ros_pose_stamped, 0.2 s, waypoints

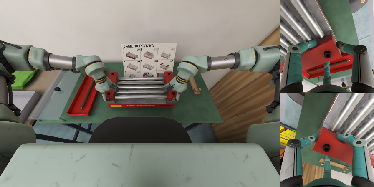R 416 -211 146, 3 0 -100, 100 0 3, 59, tips 0 -35 146, 33 20 146, -34 20 146. L 415 200 146, 2 0 -100, -100 0 -2, 59, tips 0 34 146, 34 -20 146, -33 -20 146. Base. Head 0 57. Camera 96 0 659, 54 0 -84, 0 -100 0
right_pose: {position: {x: 0.4155, y: -0.2105, z: 0.1460}, orientation: {x: 0.706, y: 0.709, z: 0.008, w: 0.010}}
right_gripper: {position: 0.0593}
right_thumb: {thumb_x: 0.0000, thumb_y: -0.0348, thumb_z: 0.1457}
right_index: {index_x: 0.0333, index_y: 0.0198, index_z: 0.1463}
right_middle: {middle_x: -0.0340, middle_y: 0.0201, middle_z: 0.1462}
left_pose: {position: {x: 0.4146, y: 0.1996, z: 0.1457}, orientation: {x: -0.708, y: 0.706, z: -0.005, w: 0.006}}
left_gripper: {position: 0.0589}
left_thumb: {thumb_x: 0.0000, thumb_y: 0.0342, thumb_z: 0.1456}
left_index: {index_x: 0.0338, index_y: -0.0199, index_z: 0.1459}
left_middle: {middle_x: -0.0335, middle_y: -0.0200, middle_z: 0.1460}
base: {forward: 0.0000, left: 0.0000, turn_left: 0.000}
head: {pan: -0.001, tilt: 0.999}

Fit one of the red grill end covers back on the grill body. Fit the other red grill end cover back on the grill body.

right_pose: {position: {x: 0.4155, y: -0.2105, z: 0.1458}, orientation: {x: 0.706, y: 0.708, z: 0.009, w: 0.011}}
right_gripper: {position: 0.0445}
right_thumb: {thumb_x: 0.0000, thumb_y: -0.0117, thumb_z: 0.1376}
right_index: {index_x: -0.0038, index_y: 0.0039, index_z: 0.1283}
right_middle: {middle_x: 0.0029, middle_y: 0.0030, middle_z: 0.1282}
left_pose: {position: {x: 0.4152, y: 0.1995, z: 0.1448}, orientation: {x: -0.708, y: 0.706, z: -0.010, w: 0.007}}
left_gripper: {position: 0.0441}
left_thumb: {thumb_x: 0.0000, thumb_y: 0.0105, thumb_z: 0.1366}
left_index: {index_x: -0.0022, index_y: -0.0029, index_z: 0.1289}
left_middle: {middle_x: 0.0023, middle_y: -0.0035, middle_z: 0.1290}
base: {forward: -0.0001, left: 0.0001, turn_left: 0.000}
head: {pan: -0.002, tilt: 0.998}
